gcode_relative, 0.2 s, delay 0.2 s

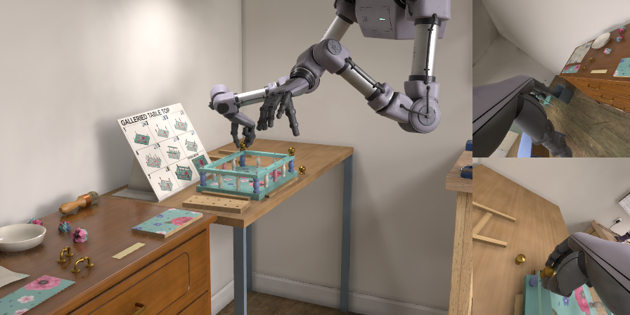R 378 -499 109, 0 0 -100, -94 -34 0, 18, tips 14 30 124, 22 63 125, 5 63 125, -12 43 56, -28 40 51. L 466 288 316, 12 34 -93, -88 -40 -26, 96, tips 15 12 123, 26 -105 124, 5 -106 125, -16 -106 122, -40 -102 103. Base. Camera 910 1766 604, -21 -95 -23, -98 22 -1

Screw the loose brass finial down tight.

T1 G91 G1 X0.8 Y-0.1 Z0.3 A0.0 B-0.2 C0.4 S16.2
T1 M100 (thumb) -4.9 -13.1 3.0
T1 M100 (index) 0.1 6.8 1.5
T1 M100 (middle) 0.0 7.1 2.3
